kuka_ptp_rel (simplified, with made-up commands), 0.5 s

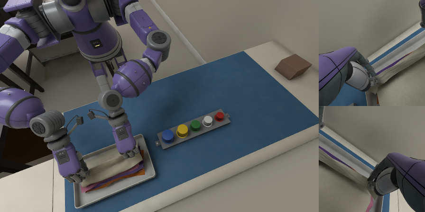R joints 121 37 -111 86 -127 48 -111, 659 -164 91, 7 -1 -100, 100 1 7, 0, tips 16 50 121, 21 62 125, 5 63 123, -13 59 121. L joints 104 18 -84 78 38 -70 68, 658 12 97, 9 1 -100, -100 -1 -9, 0, tips 18 -44 123, 21 -58 124, 5 -49 125, -13 -50 122. Torso joints 408. Base. Camera 869 113 674, -53 12 -84, 35 93 -9

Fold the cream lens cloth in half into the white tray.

R: PTP_REL {A1 -1.31, A2 2.17, A3 -0.52, A4 4.31, A5 -2.06, A6 1.04, A7 2.56}
L: PTP_REL {A1 -2.12, A2 1.44, A3 -0.30, A4 4.57, A5 -1.01, A6 -1.99, A7 2.57}
